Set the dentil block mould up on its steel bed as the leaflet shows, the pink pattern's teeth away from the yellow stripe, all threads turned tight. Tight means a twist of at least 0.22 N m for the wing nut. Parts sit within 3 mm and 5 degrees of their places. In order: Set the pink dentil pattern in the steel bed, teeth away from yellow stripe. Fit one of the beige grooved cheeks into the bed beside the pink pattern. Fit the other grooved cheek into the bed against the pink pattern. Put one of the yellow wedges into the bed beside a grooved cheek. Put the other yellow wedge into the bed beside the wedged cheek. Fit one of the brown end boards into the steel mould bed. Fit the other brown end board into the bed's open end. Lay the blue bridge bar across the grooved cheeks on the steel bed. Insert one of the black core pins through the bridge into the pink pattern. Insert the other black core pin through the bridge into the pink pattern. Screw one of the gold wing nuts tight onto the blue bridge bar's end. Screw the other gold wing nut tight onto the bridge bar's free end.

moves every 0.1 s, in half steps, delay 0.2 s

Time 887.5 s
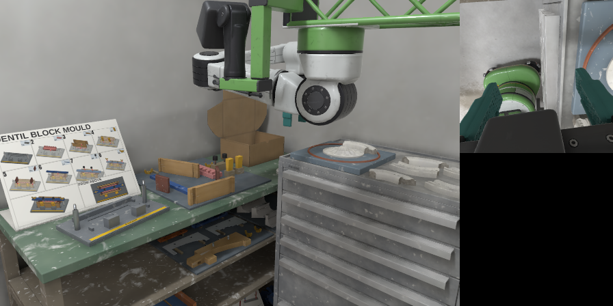C516 R554561564500600500563500578094e483514523

hold
R500494500
R500484500e500484500
R500470500e500468500
R501456498e500456500
R501446498e500452500
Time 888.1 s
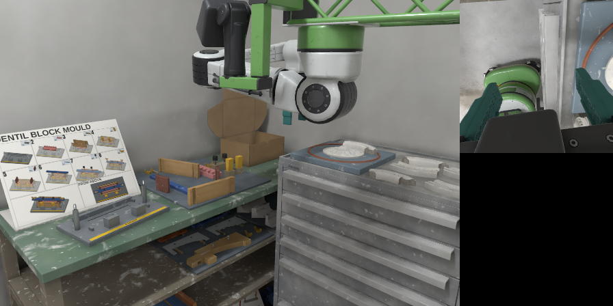C516 R554558564500600500563500578094e483511523

R500442500e502450501
R500450500e500452500
R500456500e500454500
R500454500e500454500
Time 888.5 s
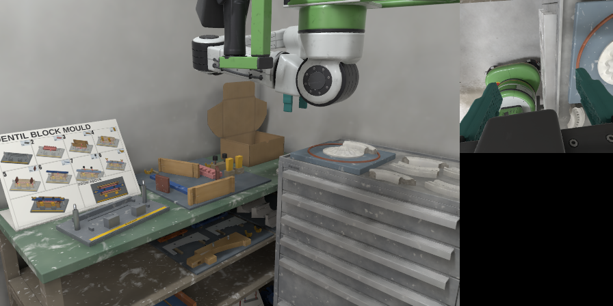C516 R554547564500600500563500578094e483500523

R502454501e500456500
R502458501e500460500
R501464498e500464500
R501466498e500464500
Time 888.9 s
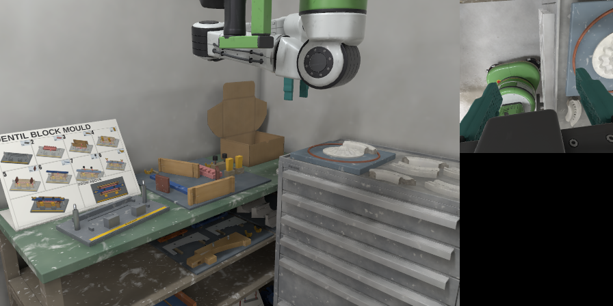C516 R554538564500600500563500578094e483491523

R500474500e498470499
Re498482499
hold
hold
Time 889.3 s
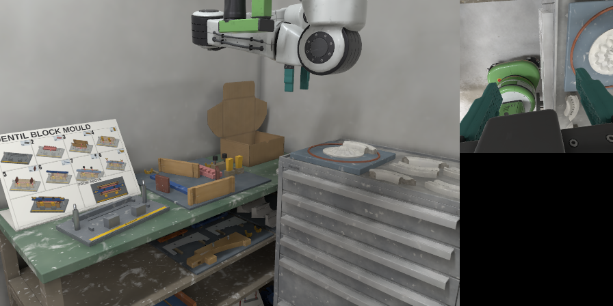C516 R554533564500600500563500578094e483485523

hold
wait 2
B501500500
B504500500
B509500500
